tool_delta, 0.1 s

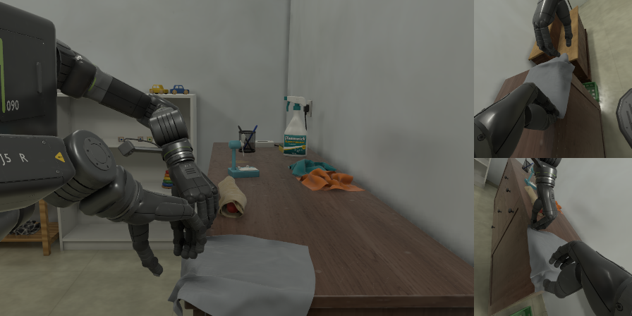R -101 259 548, 17 97 17, 58 -24 78, 34, tips 15 23 124, 21 71 125, 4 71 125, -12 72 121, -27 74 109. L -89 287 726, 4 100 3, -56 0 83, 0, tips 9 -42 124, 18 -48 125, 3 -49 126, -12 -47 122, -28 -49 109. Base. Camera 1108, 0 18 98, 100 -1 0

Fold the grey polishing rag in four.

R488510504500500500501t500499500i500500500m500500501r500500500l500500500 L486492501500500500500t508480492i501511495m501507496r500499500l500499500 B487500500
